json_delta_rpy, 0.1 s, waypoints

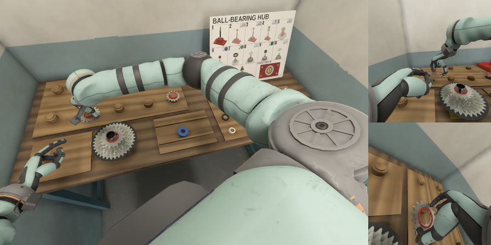R 550 22 96, 3 -3 -100, 90 43 1, 37, tips 13 6 99, 13 73 100, 5 38 53. L 389 111 137, 17 -69 -71, -98 -5 -18, 0, tips 27 -66 80, 24 -92 102, 4 -34 54. Base. Camera 94 -42 578, 41 -34 -84, -58 -81 5

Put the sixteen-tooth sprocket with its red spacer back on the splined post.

{"right": {"position": {"x": -43.1, "y": -13.8, "z": 18.8}, "rotation": {"roll": 1.8, "pitch": 1.3, "yaw": -0.7}, "grip": 0.26, "thumb": {"thumb_x": 0.1, "thumb_y": 7.3, "thumb_z": -0.6}, "index": {"index_x": 0.6, "index_y": -7.8, "index_z": -0.7}, "middle": {"middle_x": 0.0, "middle_y": 0.0, "middle_z": -0.1}}, "left": {"position": {"x": 0.1, "y": -0.2, "z": 0.0}, "rotation": {"roll": 0.4, "pitch": 0.0, "yaw": 0.6}, "thumb": {"thumb_x": 0.3, "thumb_y": 0.4, "thumb_z": -0.9}, "index": {"index_x": 0.4, "index_y": -0.4, "index_z": 0.1}, "middle": {"middle_x": 0.0, "middle_y": 0.0, "middle_z": -0.1}}, "base": {"forward": 0.2, "left": -0.6, "turn_left": 0.0}}
